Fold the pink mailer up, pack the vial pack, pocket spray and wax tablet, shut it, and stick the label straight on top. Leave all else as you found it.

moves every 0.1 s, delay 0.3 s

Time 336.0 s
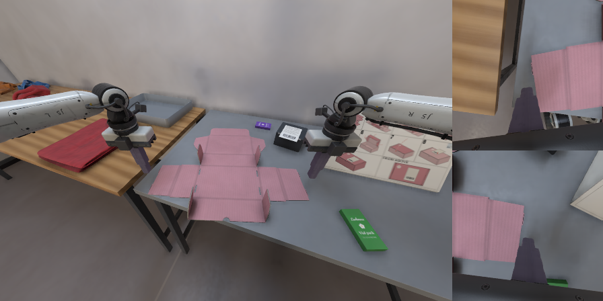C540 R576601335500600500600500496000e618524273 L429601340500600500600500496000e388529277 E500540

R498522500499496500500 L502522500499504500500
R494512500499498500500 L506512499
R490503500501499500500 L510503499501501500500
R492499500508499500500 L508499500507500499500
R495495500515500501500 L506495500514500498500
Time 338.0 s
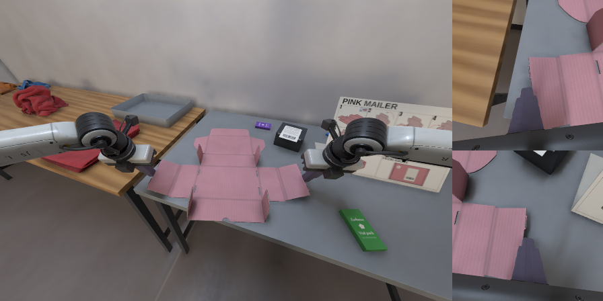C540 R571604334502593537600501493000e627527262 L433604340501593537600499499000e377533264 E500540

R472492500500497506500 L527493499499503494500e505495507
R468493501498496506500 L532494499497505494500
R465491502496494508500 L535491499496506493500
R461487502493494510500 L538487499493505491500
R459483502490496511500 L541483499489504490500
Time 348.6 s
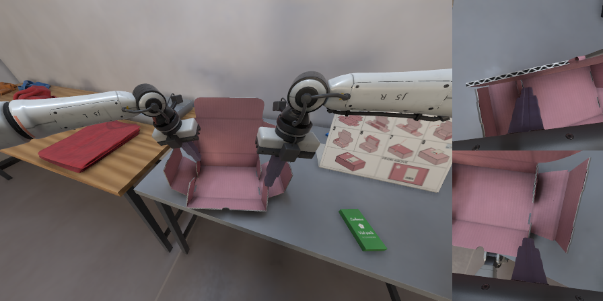C540 R532589318491600501600509496000e603514282 L475595350528593526596474489000e399529285 E500540

R500515525
R500517522
R500518519
R499517512
R499514505
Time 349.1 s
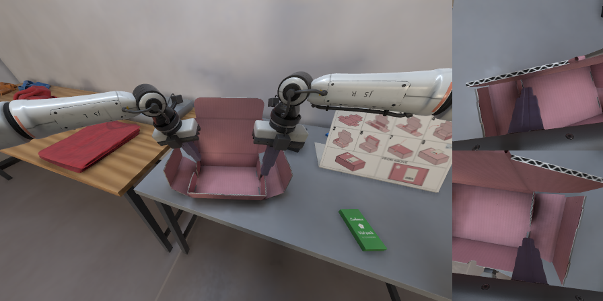C540 R532593333491600500600509496000e597517288 L475595350528592526596474489000e399529286 E500540

R496510500
R494508499
R494508499
hold
hold
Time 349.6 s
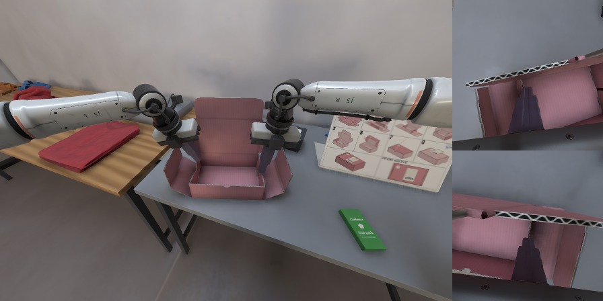C540 R532597338491600501600509496000e594519290 L475595351528593526596474489000e399529286 E500540

hold
L495490496499500501540
L492470490499499502540
L493456485499498505540
L491456481498498508540
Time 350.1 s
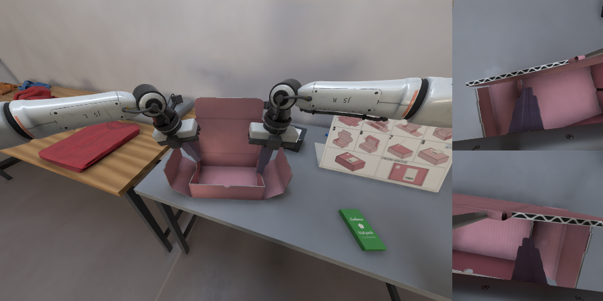C540 R530597337491600501600509496000e594519290 L475594350527593526596475489000e399529285 E500540

L483466483499499508540
L472478489501499505527e486486485
L461490494502499502500e474496477
L454498497503500499500
L452503498504501498500
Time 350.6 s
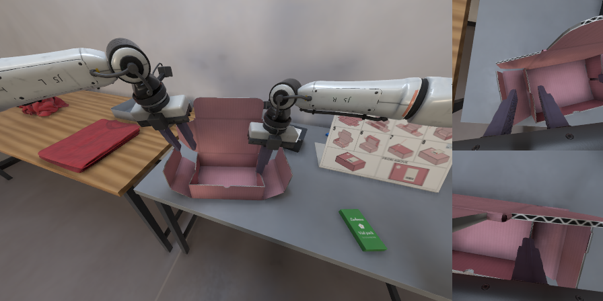C540 R530597337491600501600509496000e594519290 L467574341517595526598485492050e396518281 E500540

L457508499504500497500
L470519499502499495500
L484532500501497493500
L494543501500496492500
L500545501499496491500
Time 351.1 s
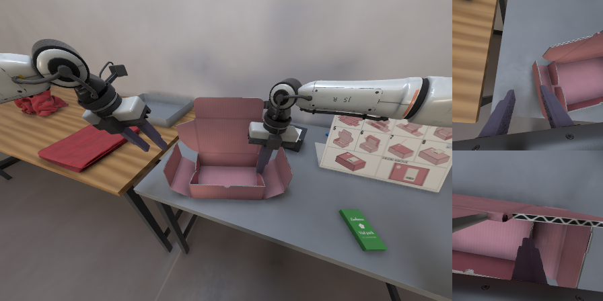C540 R530597337491600501600509496000e594519290 L444575340520592533598481491050e380522266 E500540

L501528500499498494500e497508496
L500509500
hold
hold
L516514500499500488500
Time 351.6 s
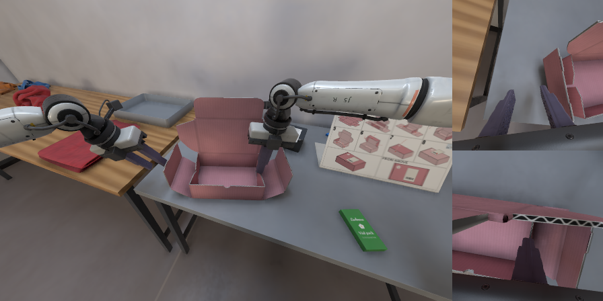C540 R530597337491600501600509496000e594519290 L442593339530589533595469496050e374532259 E500540

L533524499499500477500
L540517499499500474500
L544503498499500476503
L539496498499500484500
L534495498498501495506
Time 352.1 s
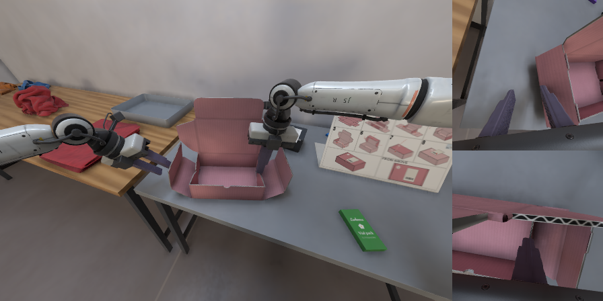C540 R530597337491600501600509496000e594519290 L451599339549581533586449496050e373536258 E500540

L532495497499501505500
Re499503501 L530495497500501512500e518481527
L527496498500501517500
L524499499500500520497
L516506500501499520500
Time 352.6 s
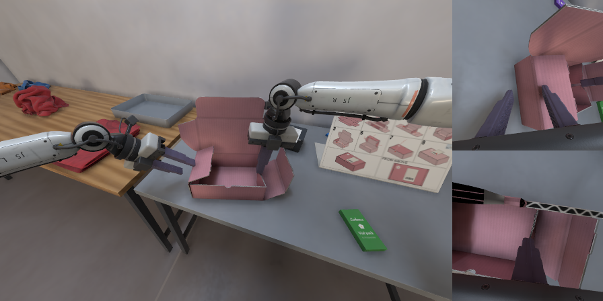C540 R530597337491600501600509496000e594519290 L469595339560573532578437497056e375539262 E500540

L508512500501500519494
L502517500500500518500
L499519501500500517500
L497520501501500517500
L496520501501500517494
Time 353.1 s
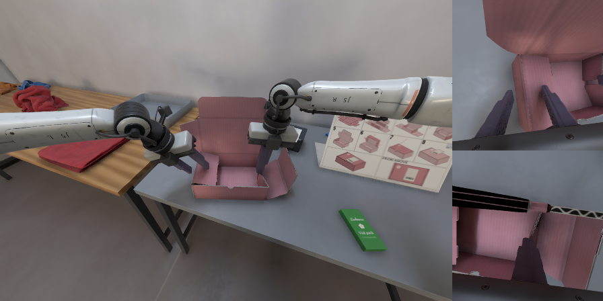C540 R530597337491600501600509496000e594519290 L478596338532589533594467496051e390527278 E500540

L495518501501500515500
L494516501500500512487
L491510500500500507500
L487507500500499503467
L489505501
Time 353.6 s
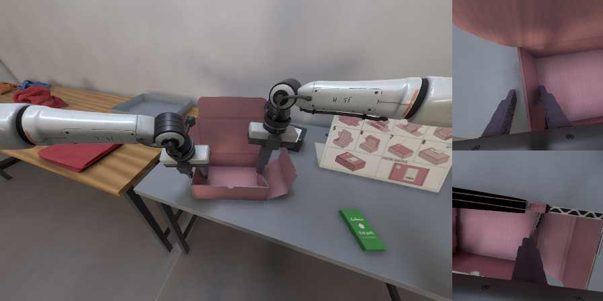C540 R530597337491600501599509496000e594519290 L476605338506594535600496496035e404524288 E500540

L495503501499500501500
R502508499 L497502501
hold
L497504500e501498500
L498506500
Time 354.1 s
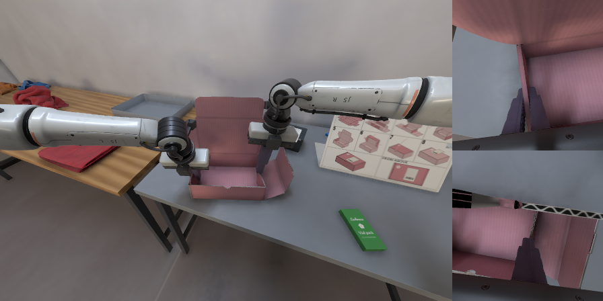C540 R530597337491600501599509496000e594519290 L473607338502594535600500496009e405525288 E500540

L498507500
hold
hold
hold
hold
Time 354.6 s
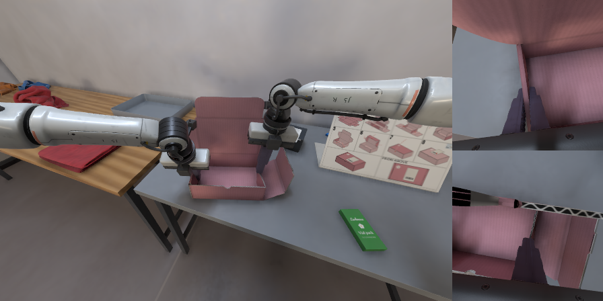C540 R530597337491600501599509496000e594519290 L473607338501594535600500496008e405524289 E500540

hold
R496490501499500503500
R488475503499500507500
R472474508501500511500
R458486511500500513500
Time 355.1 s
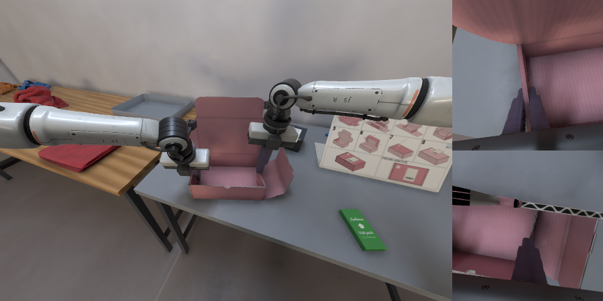C540 R530597337490600501599510496000e594519290 L473607338501594535600500496008e405524289 E500540

R451493513500500514500e483507509
R450494513501500514500e482508509
R450495512501500513500e480509509
R450498510501500511500
R451501507501500506500
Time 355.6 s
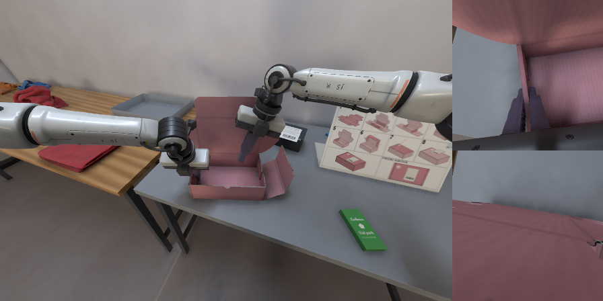C540 R510587342468595501595532496000e590520292 L473607338501594535600500496008e405524288 E500540

R452504504500500502500
R453507503500500501500
R456509503
R471515503
R487520502
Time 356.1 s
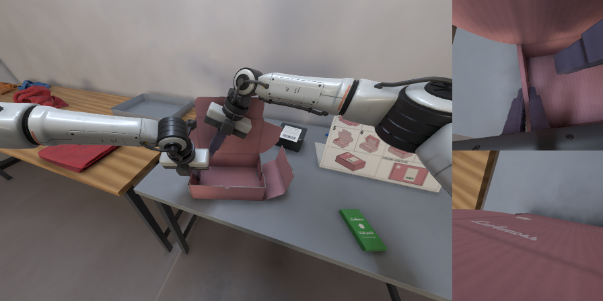C540 R483587345457590501590543496000e573524297 L473607338501594535600500496008e405524288 E500540

R497515501
hold
L499506500
hold
R499509501 L499506500499500500507
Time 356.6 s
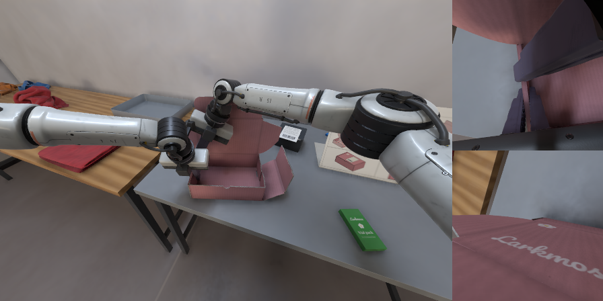C540 R473592346456590502590544496000e561529299 L473607339502594535600500496008e405524288 E500540

R501519500
R502529500
R505531500
R508530500 L499506500499500501507
R509530500
R511530500
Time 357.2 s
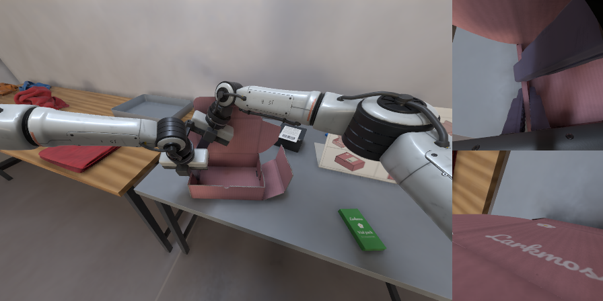C540 R472593347453588503588547497000e562530299 L473608339502594535600500496009e404524289 E500540

R513530500
R515530500
hold
hold
hold
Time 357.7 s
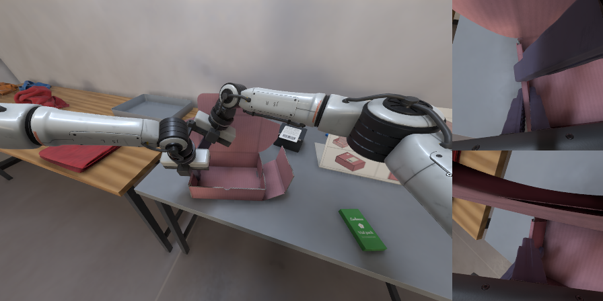C540 R473593347451587503587549497000e565531299 L473608339501594535600500496009e405524289 E500540

hold
hold
hold
hold
hold
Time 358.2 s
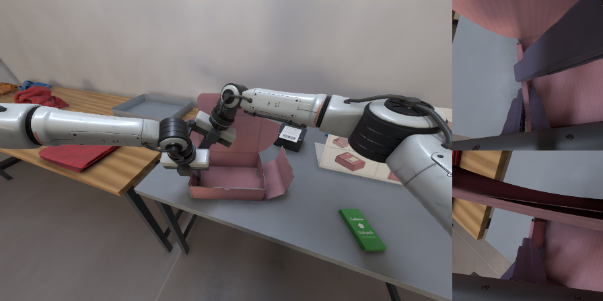C540 R473593347450587503586550497000e566531299 L473608339501594535600501496009e406524289 E500540

hold
hold
hold
hold
hold
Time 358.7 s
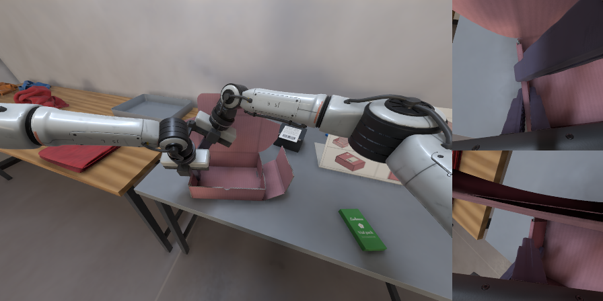C540 R473593346450587503586550497000e566531299 L473608339501594535600501496009e406524289 E500540

hold
hold
L498504500499500499507
hold
hold
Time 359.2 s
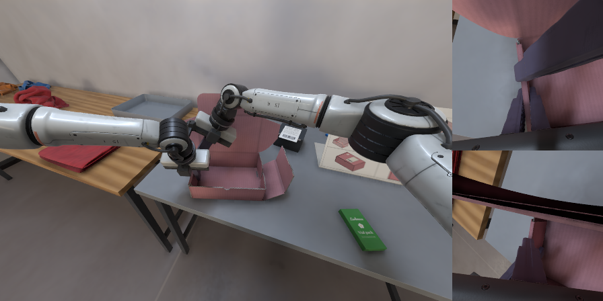C540 R473593346450587503586550497000e566531299 L473608339501594535600501496009e406524289 E500540

hold
hold
hold
hold
hold
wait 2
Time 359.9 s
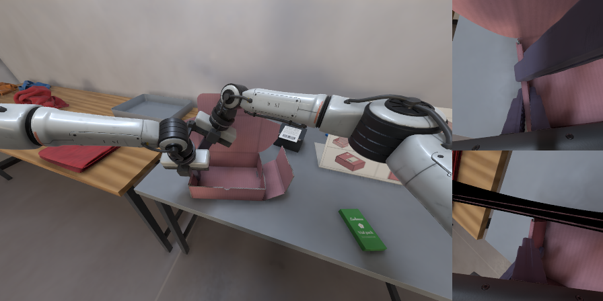C540 R473593346450587503587550497000e566531299 L473608339501594535600500496009e405524289 E500540

hold
hold
hold
hold
hold
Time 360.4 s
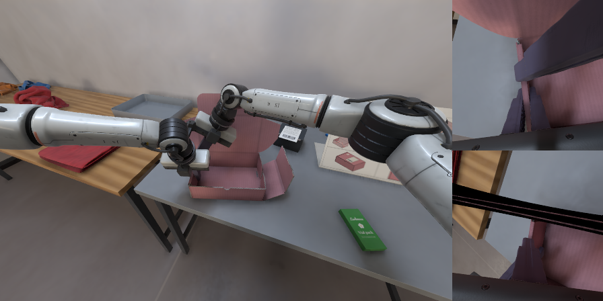C540 R473593346450587503587550497000e566531299 L473608339501594535600500496009e405524289 E500540

hold
hold
hold
hold
hold
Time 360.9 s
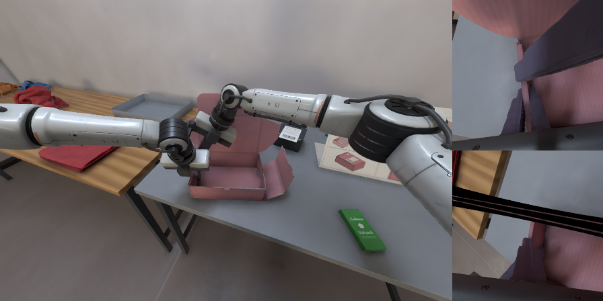C540 R473593346450587502587550497000e566531299 L473608339501594535600501496009e405524289 E500540

hold
hold
L498503500499500499490
hold
hold
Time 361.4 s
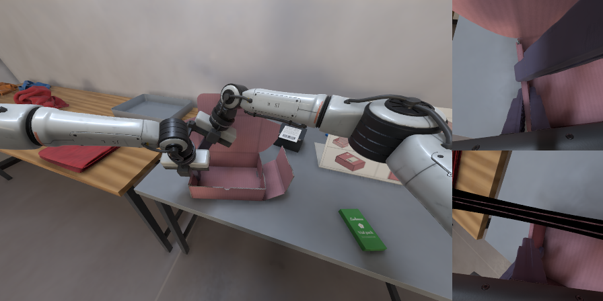C540 R473593346450587502587550497000e566531299 L473608339501594535600501496009e405524289 E500540

hold
hold
R513526500
R509509500e491492500
R507491500499500492540 L498503500
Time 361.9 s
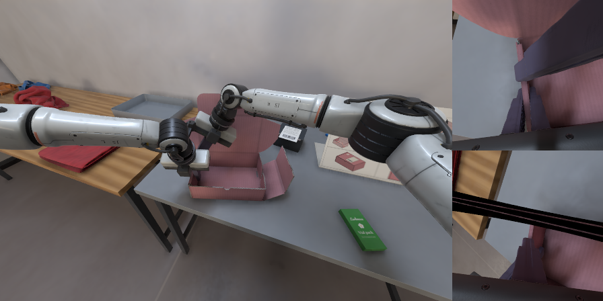C540 R473593346450587502587550497000e566531299 L473608339501594535600500496009e405524289 E500540

R520482498502501492540
R535476496505501493540
R548483495505501492540
R550487494505500491540
R550488493505500491500
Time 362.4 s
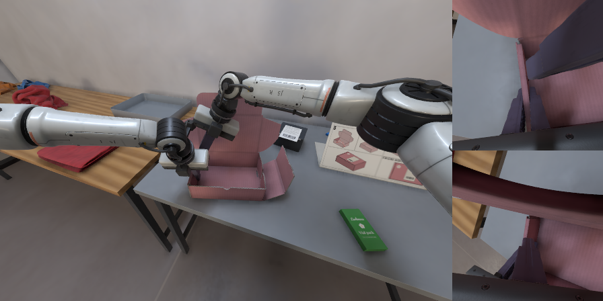C540 R482586345459591506591541497010e570522297 L473608338502594535600500496009e405524288 E500540

R551488493505501492500e534480484
R551488494504501492500e532481482
R551488494504501491500
R551488494505501491500
R551488494505501492500
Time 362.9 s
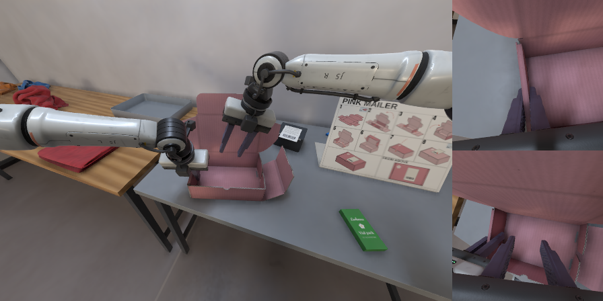C540 R507579342472595515596528499050e586513291 L473608338502594535600500496009e404524288 E500540

R551490494505500494500
R550494493505500496500e535499473
R550498493504500498500e536504470
R549500494504500500500e536511469
R548502495504500501500e535515467
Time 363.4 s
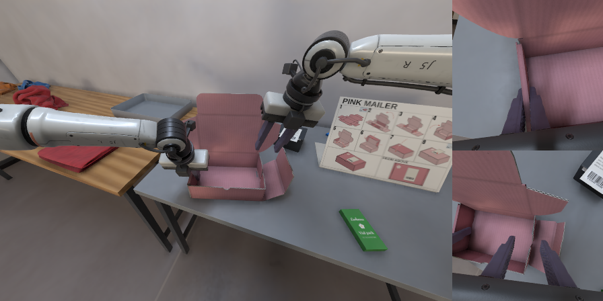C540 R535573338485595525599516500050e605508279 L473608338502594535600500496009e404524288 E500540

R544507495504500502500
R530519496503501504500
R517532498501503507500
R506543500500504509500
R501545500500504509500
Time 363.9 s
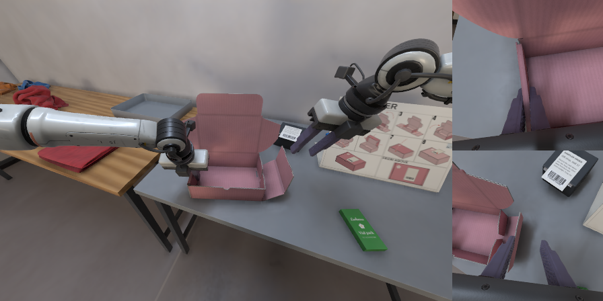C540 R561574335482592534598518501050e624515261 L473608338502594535600500496009e404524288 E500540

R499529500
R499509500500501502500
R499501500
hold
hold
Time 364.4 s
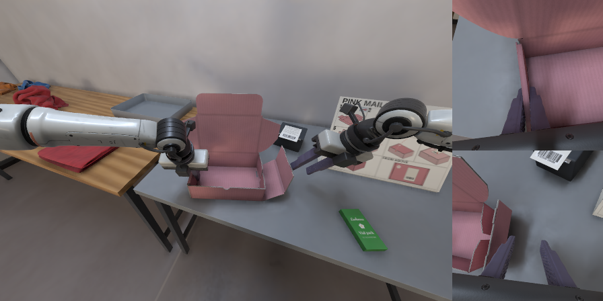C540 R563593335472589535595531496050e631526254 L473608338502594535600500496009e404524288 E500540

hold
R483513501500500511500
R466524502501500523500e504515496
R459518502501500527500
R457504502501500524503
R461495502501500515500
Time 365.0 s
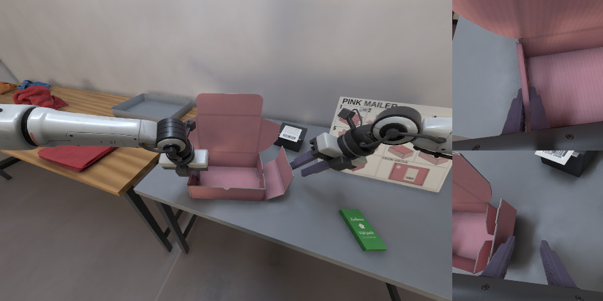C540 R558596335462586535591542496050e631528254 L473608338502594535600500496009e405524288 E500540

R466494500500499505505
R469495500498499496500
R471495500498499488500e479477532
R474496500499499483500e471469536
R476499500499499481500
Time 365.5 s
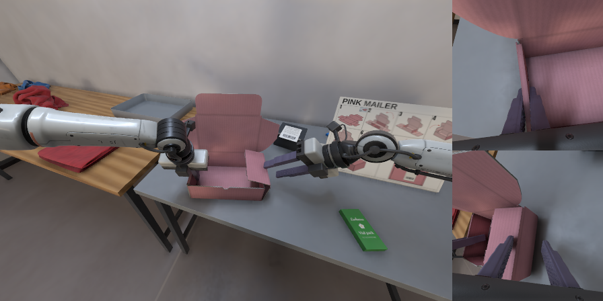C540 R538595336439570537575566497056e631533257 L472608338501594535600501496009e405524288 E500540

R485506501499500480500
R493512501499500481495
R499516500499500482500
R502518500499500483492
R503519500500500484500
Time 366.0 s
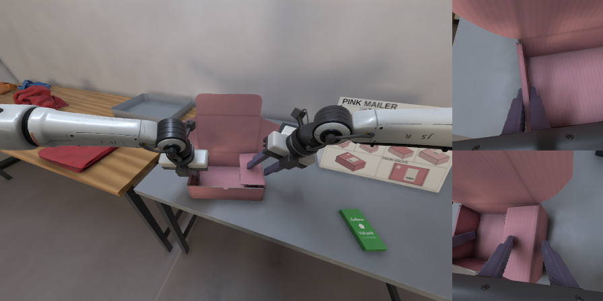C540 R527595336465587535592538496056e615519274 L472608338501594535600500496009e405524288 E500540

R504519500499500484496
R505518500499500486500
R505515500500500489488
R508509500500500493500 L502503500499500500500
R510505500499500497468
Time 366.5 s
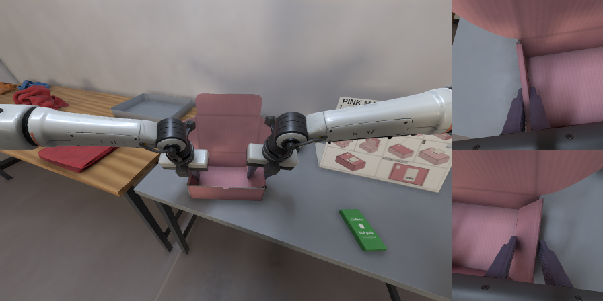C540 R528605336496594534600506496044e596514287 L472608338501594535600500496009e405524288 E500540

R508503500
L499503500
R499501500500500500500
hold
R499503500
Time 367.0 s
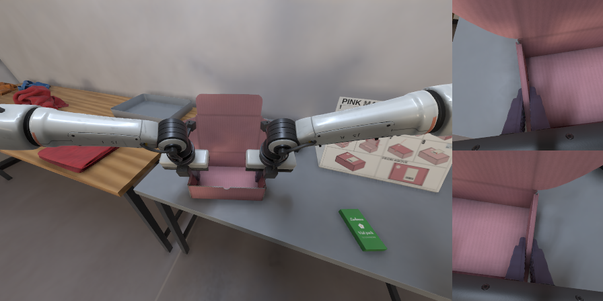C540 R531608336501594534600500496009e594514288 L473608338501594535600500496009e405524288 E500540

R499505500
R499506500e497499501
hold
hold
hold
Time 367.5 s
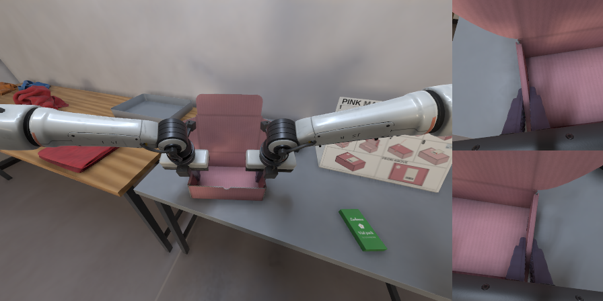C540 R532608336502594534600500496008e594514288 L473608339501594535600500496009e405524288 E500540

L500501501500500500500
hold
hold
hold
hold
hold
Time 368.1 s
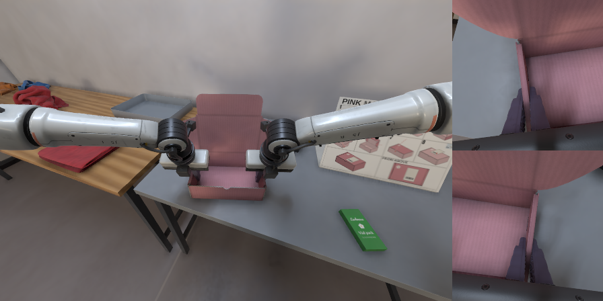C540 R532608336502594534600500496008e594513288 L473608339501594535600500496009e405524288 E500540

hold
hold
L500501501500500500523
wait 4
L500487496499500500500
L500468488499500500468
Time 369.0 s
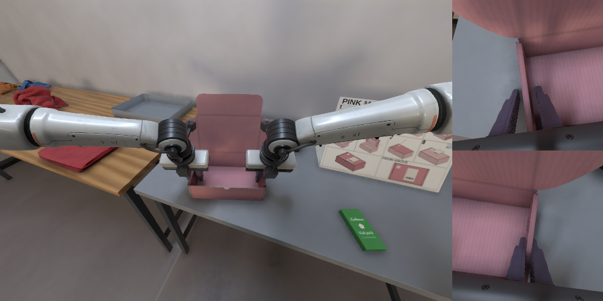C540 R532608336502594534600500496008e594513288 L473608338501594535600500496032e405524288 E500540

L502456485499500499500
L504456486
L517468496494501494500
L539482508489503486500
L556490516486505481500
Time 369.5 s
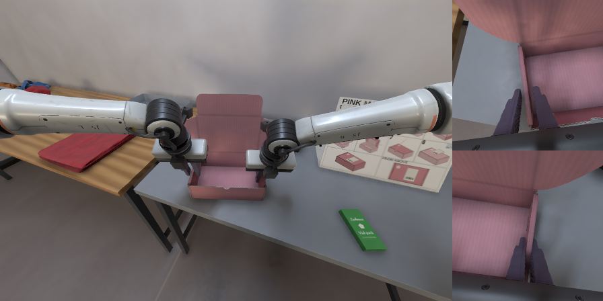C540 R532608336502594534600500496008e594513288 L473594334502594534600499496013e403519286 E500540

L570493518485505476500
L582495517485505473500
R499501501500500501500 L496503498502500502500
L480507487508499507500
hold
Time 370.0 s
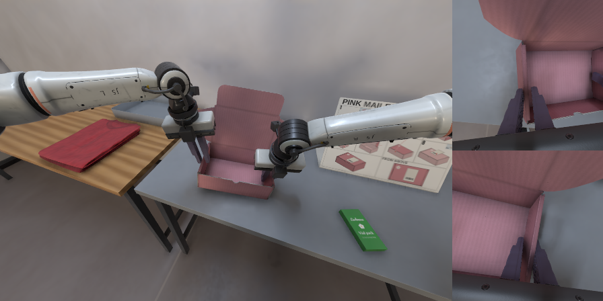C540 R539608337502594535600501492021e600514285 L484586341516598512599484497023e410520290 E500540

R497502501499499496500
hold
hold
hold
R507501501500501501500 L522499506496502493500
